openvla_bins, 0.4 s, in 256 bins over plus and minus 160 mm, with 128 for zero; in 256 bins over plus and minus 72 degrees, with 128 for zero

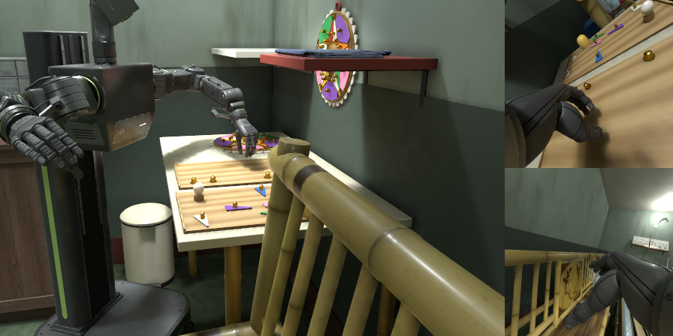R -263 -5 634, 69 73 1, 32 -30 -90, 81, tips 13 -10 103, 18 89 104, 3 90 105, -11 90 102, -24 88 86. L -27 -54 1478, -1 96 30, -61 -24 75, 30, tips 13 -18 105, 20 -61 105, 5 -60 105, -8 -34 55, -18 -33 50. Base. Camera 437, 1 -96 -29

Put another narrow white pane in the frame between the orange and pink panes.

128 128 128 128 128 128 255 128 128 128 128 128 128 128 128 128 128 128 128 128 128 128 109 154 43 128 133 130 95 128 128 128 128 128 128 128 128 128 128 128 128 128 128 128 128 128 128
